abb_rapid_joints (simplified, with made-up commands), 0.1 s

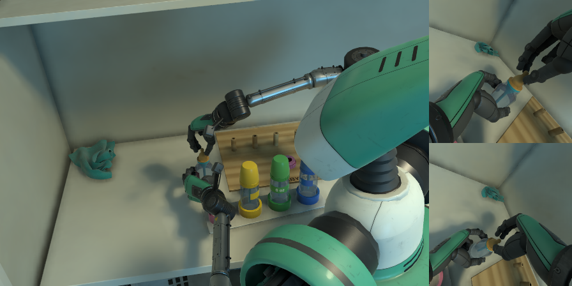R joints 110 49 -108 105 56 -57 63, 590 -160 160, 13 -4 -99, 99 11 12, 19, tips 15 29 124, 24 62 125, 6 64 126, -10 42 61, -22 41 55. L joints 36 3 -53 80 -24 -33 129, 591 -162 68, 40 -86 -33, -90 -43 0, 45, tips 15 -17 124, 24 -76 125, 7 -78 125, -10 -43 56, -22 -42 51. Torso joints 255. Base. Camera -126 545 883, 56 -60 -57, -76 -65 -6
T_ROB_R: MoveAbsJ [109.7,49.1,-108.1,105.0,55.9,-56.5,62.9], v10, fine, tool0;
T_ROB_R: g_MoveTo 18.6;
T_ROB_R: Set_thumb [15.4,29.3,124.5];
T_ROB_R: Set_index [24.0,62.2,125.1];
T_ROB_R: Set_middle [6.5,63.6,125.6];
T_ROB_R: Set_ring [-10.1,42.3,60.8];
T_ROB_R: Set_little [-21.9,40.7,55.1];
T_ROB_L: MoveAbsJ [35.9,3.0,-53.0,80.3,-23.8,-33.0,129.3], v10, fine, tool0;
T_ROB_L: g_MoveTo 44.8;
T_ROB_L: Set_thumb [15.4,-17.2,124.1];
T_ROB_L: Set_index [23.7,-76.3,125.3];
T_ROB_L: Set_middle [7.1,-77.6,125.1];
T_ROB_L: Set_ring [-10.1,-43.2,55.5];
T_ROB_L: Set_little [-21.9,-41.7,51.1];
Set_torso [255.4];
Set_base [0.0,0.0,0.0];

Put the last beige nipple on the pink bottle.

T_ROB_R: MoveAbsJ [111.0,50.3,-107.2,105.6,58.0,-57.6,60.9], v100, fine, tool0;
T_ROB_R: g_MoveTo 33.9;
T_ROB_R: Set_thumb [15.4,20.3,124.5];
T_ROB_R: Set_index [24.0,73.2,125.1];
T_ROB_R: Set_middle [6.5,73.6,125.6];
T_ROB_R: Set_ring [-10.1,40.1,64.3];
T_ROB_R: Set_little [-21.1,39.3,57.9];
T_ROB_L: MoveAbsJ [35.9,2.8,-53.1,79.3,-23.9,-32.8,129.4], v80, fine, tool0;
T_ROB_L: g_MoveTo 30.2;
T_ROB_L: Set_thumb [16.0,-60.1,108.2];
T_ROB_L: Set_index [21.7,-51.6,119.2];
T_ROB_L: Set_middle [5.1,-53.7,117.2];
T_ROB_L: Set_ring [-10.2,-43.5,55.3];
T_ROB_L: Set_little [-21.5,-41.7,51.1];
